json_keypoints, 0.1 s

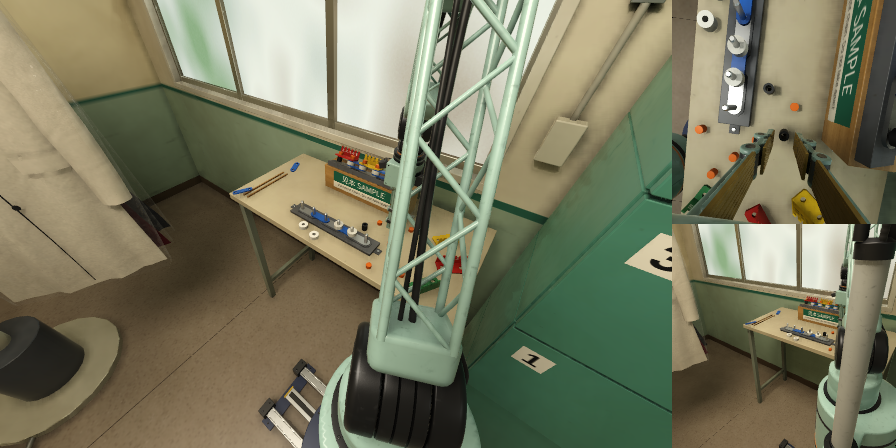R 277 -514 66, 0 0 -100, 0 -100 0, 39. Base. Camera 31 145 665, 45 -58 -68, -79 -61 0
{"arm": {"points": [277.1, -514.7, 186.0, 277.6, -484.8, 66.1, 277.4, -543.5, 65.8]}, "base": [0.0, 0.0, 0.000]}

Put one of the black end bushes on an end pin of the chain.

{"arm": {"points": [277.9, -514.5, 180.2, 277.9, -485.3, 60.2, 277.7, -544.0, 60.2]}, "base": [-0.2, 0.0, 0.000]}
